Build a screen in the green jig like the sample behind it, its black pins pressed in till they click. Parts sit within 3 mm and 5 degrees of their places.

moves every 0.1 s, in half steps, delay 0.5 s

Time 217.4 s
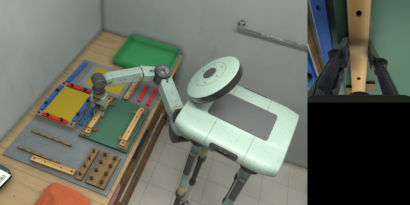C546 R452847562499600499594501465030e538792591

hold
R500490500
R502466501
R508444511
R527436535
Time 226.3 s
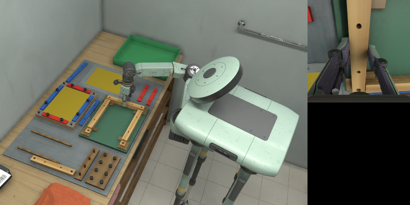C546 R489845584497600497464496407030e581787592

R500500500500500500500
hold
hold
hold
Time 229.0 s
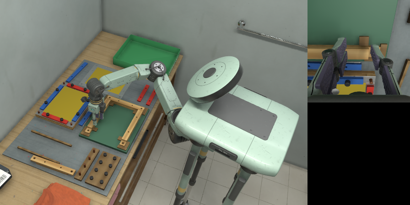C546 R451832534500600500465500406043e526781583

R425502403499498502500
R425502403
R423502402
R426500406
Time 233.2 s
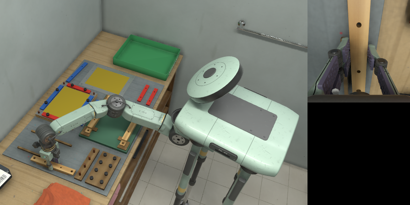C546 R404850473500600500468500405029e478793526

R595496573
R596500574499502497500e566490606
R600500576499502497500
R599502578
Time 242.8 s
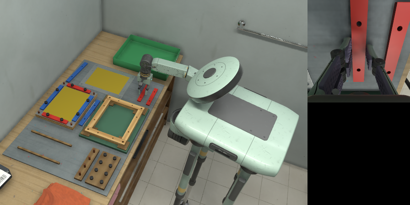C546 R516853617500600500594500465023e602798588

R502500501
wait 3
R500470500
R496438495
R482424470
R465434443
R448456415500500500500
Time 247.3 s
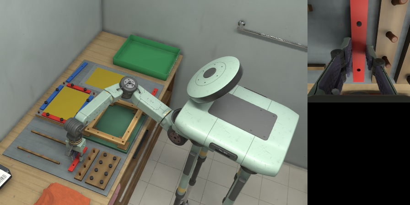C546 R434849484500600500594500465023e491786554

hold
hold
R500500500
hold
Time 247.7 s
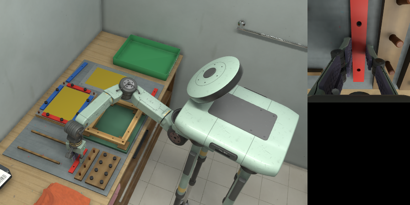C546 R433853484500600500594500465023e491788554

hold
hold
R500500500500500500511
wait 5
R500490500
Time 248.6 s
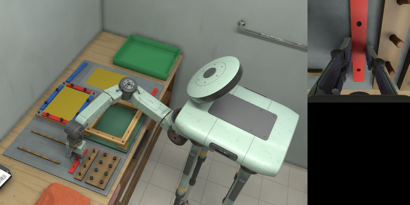C546 R434853484500600500594500465023e491788554

R500464500
R505434507
R517412523
R533416545
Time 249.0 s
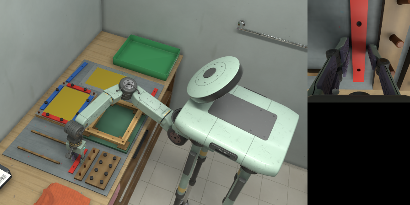C546 R434853484500600500594500465034e491788554

R554442569
R567472588
R573492598501500498500
R576500600
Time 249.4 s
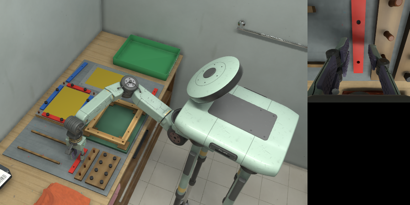C546 R434843485500600500594500465034e492785554

R577504598
R574504596
R574502599501500498503
R575502597
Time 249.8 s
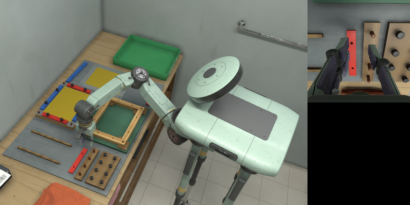C546 R446832501499600500594501465034e504778566

R575502597
R576502600
R574502599
R574502596
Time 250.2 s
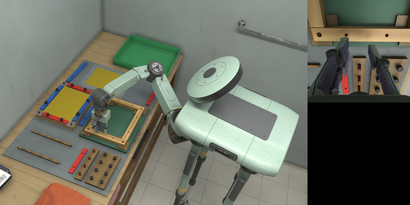C546 R462832522499600500594501465034e525779582

R572502595
R574502599e618508495
R576502600e618498483
R575502597e606504480
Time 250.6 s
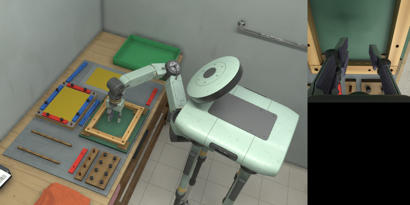C546 R478832543499600500594501465037e550783592

R574502599e603492469
R573502598e590494467
R574500599e580510470
R574500596e571494465
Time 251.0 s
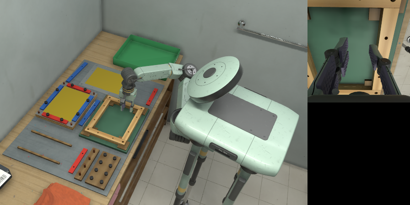C546 R494833563499600500594501465037e575789594

R574502596e563488463
R571500592e549500472
R562502583500502500500
R548502564
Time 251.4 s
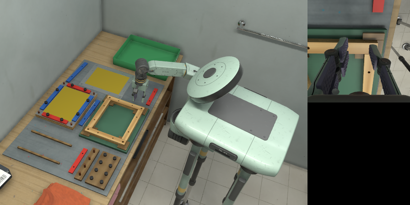C546 R510833584499600500594501465037e597788588

R524500531
hold
hold
hold
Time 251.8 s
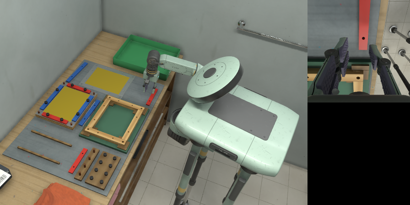C546 R526833604499600500594501465037e611789581

hold
hold
R497500501
hold
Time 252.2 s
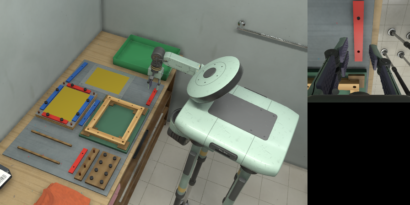C546 R531833610499600500593501464037e614790579

R498500499
hold
hold
R500530500500498500500
R502558501
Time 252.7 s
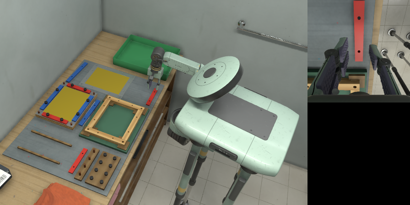C546 R530833610500600500593500464037e614790580

R502576501
R500572500
R500560500
R500540500
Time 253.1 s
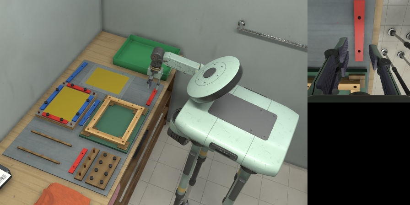C546 R530833610500600500593501465037e613790580

R500520500
R500506500
hold
R500500500500500500475
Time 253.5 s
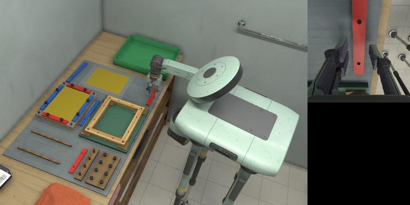C546 R530849610500600500594500465037e615797580

hold
hold
hold
hold
hold
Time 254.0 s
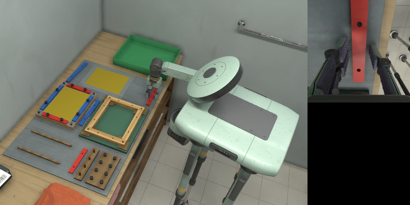C546 R530853610500600500594500465037e616800581

hold
hold
hold
hold
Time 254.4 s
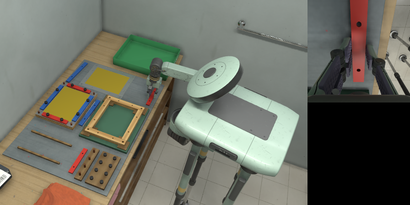C546 R530853610500600500594500465024e615800581

hold
hold
R502500501
hold
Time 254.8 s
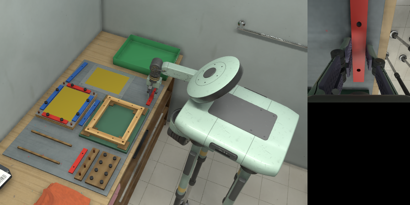C546 R530853610500600500594500465023e615800581

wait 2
R500468500
R496436495
R475424471
R450434444
R431458420
R422484408498500499500
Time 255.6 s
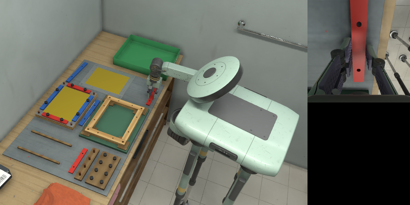C546 R531852610500600500594500465023e616800580

R417498406
R415502405
R414502402
R416500403
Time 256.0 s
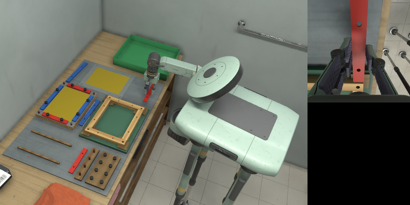C546 R523837602500600501594500465023e612792581

R417500406e402468514
R415500405e392474511
R412500401e378504516
R415500405e375510508
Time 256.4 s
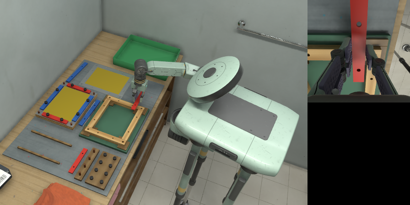C546 R505837582500600500594500465023e597786587

R417502406
R414500402e374490481
R416500403e371514479
R414500402e371520470
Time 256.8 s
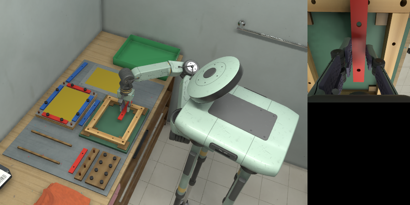C546 R487836561501600500594499465023e575780591

R417502406
R415498405
R415498405
R414500402
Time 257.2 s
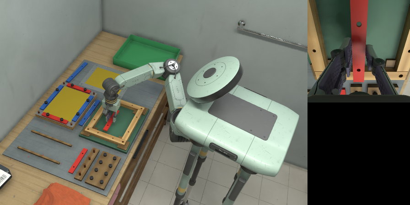C546 R469836540501600500594499465023e548780590

R415500405
R416502407
R417510408
R423522416
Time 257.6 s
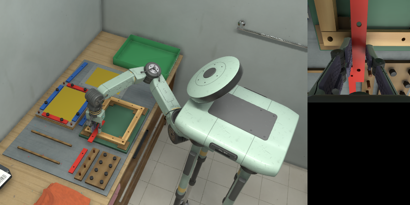C546 R451836520501600500594499465023e522781581

R448542445
R475554475
R493538496
R497514501
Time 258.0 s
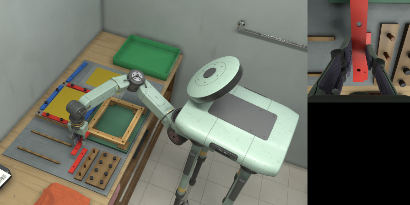C546 R433837499501600500594499465023e500781563

hold
hold
hold
hold
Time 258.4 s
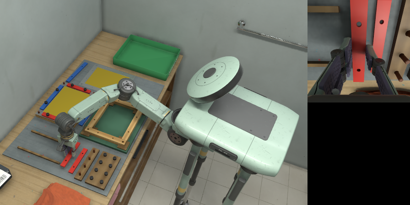C546 R424846488500600500594500465023e489786551

R500502500
R500506500
R500516500
R500522500
R500522500
R500518500
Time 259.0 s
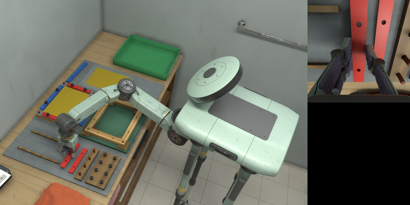C546 R423846489500600500594500465023e489787551

R500514500
R500510500
R500506500
hold
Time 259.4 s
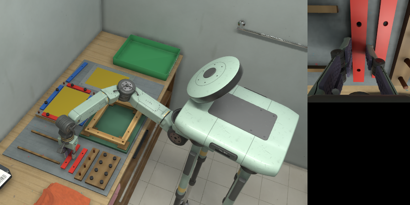C546 R423850489500600500594500465023e489788551

hold
R500500500
hold
hold
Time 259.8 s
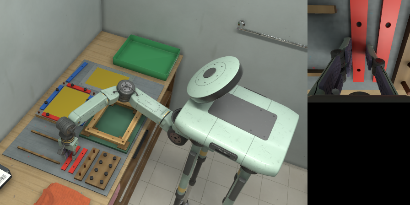C546 R423853489500600500594500465023e488790551

hold
R500500500500500500511
hold
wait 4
R500488500
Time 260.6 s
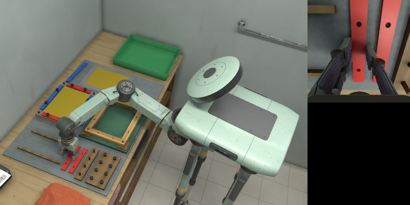C546 R423853489500600500594500465025e488790551

R500460500
R502428510501504498540
R508408536501508498540
R514416567500514500540
R522448598500522500540
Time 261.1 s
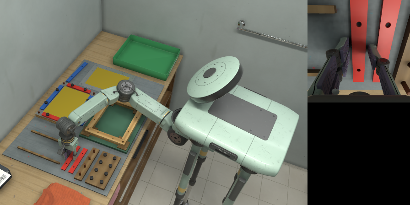C546 R423853489500600500594500465034e488790551

R527478619500528500540
R529496624500532500540
R531500630501536498540
R530500627501538498540
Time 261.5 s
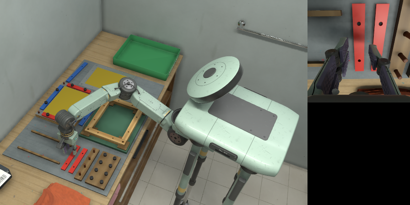C546 R424839492501600500593500463039e491784552

R529502624501540498539
R529502624501540498500
R530502627500542500500
R529502629500544500500
